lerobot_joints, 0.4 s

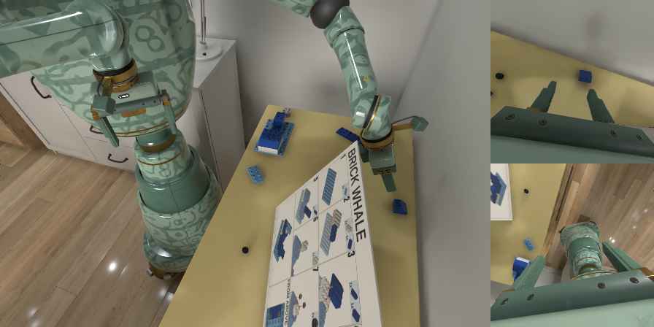R joints 93 5 -96 117 -126 102 -100, 283 35 273, 0 0 -100, 0 -100 0, 110. L joints 19 65 -37 85 59 -74 -77, 420 575 82, 22 38 -90, 87 -49 1, 60. Torso joints 399. Base. Camera 766 149 646, -66 13 -74, 26 96 -7
{"right_j1.pos": 93.3, "right_j2.pos": 5.5, "right_j3.pos": -96.4, "right_j4.pos": 116.8, "right_j5.pos": -125.7, "right_j6.pos": 102.1, "right_j7.pos": -100.2, "right_grip.pos": 100, "left_j1.pos": 19.2, "left_j2.pos": 65.1, "left_j3.pos": -36.6, "left_j4.pos": 85.0, "left_j5.pos": 59.1, "left_j6.pos": -74.1, "left_j7.pos": -76.8, "left_grip.pos": 54, "t1.pos": 398.6, "forward.pos": 0.0, "left.pos": 0.0, "turn_left.pos": 0.0}

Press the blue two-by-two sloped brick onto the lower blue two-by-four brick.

{"right_j1.pos": 93.3, "right_j2.pos": 5.5, "right_j3.pos": -96.4, "right_j4.pos": 116.8, "right_j5.pos": -125.7, "right_j6.pos": 102.2, "right_j7.pos": -100.2, "right_grip.pos": 100, "left_j1.pos": 29.7, "left_j2.pos": 53.3, "left_j3.pos": -38.3, "left_j4.pos": 63.7, "left_j5.pos": 54.6, "left_j6.pos": -69.1, "left_j7.pos": -89.5, "left_grip.pos": 54, "t1.pos": 398.6, "forward.pos": 0.0, "left.pos": -0.1, "turn_left.pos": 0.0}
